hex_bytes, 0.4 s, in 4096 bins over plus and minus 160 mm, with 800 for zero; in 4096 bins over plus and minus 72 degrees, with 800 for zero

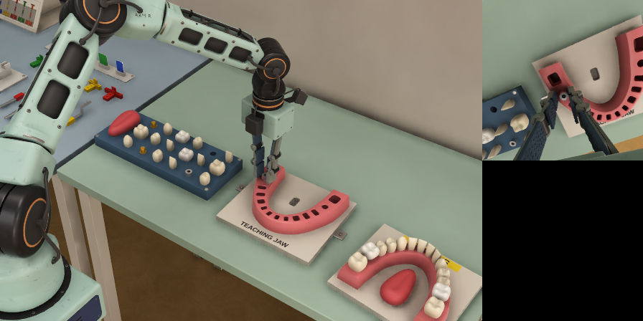R 62 934 1091, 0 100 0, 73 0 -68, 23. Base. Camera 1002, 1 64 77, 100 -1 0

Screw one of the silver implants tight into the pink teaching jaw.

7F97FE7FE7FD7FF60AD7F800800800
